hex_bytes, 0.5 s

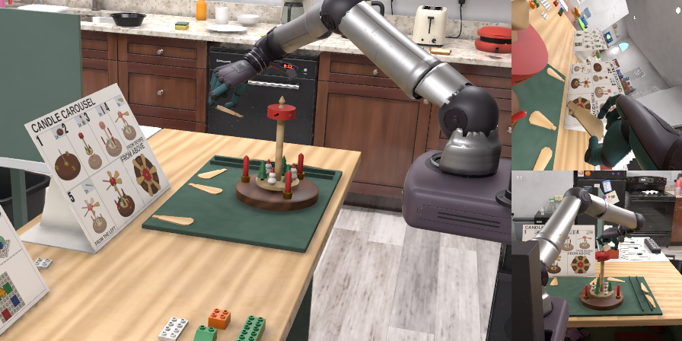R -74 476 1819, -44 90 9, -62 -23 -75, 22, tips 17 21 107, 17 71 108, 7 45 63, -10 42 56, -22 42 51. Base. Camera 689, 1 33 94, 100 -4 0

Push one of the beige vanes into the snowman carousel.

8EF5DE5A95FD78AA9AEF78008008008037F280280080080080380E801800800800800800800
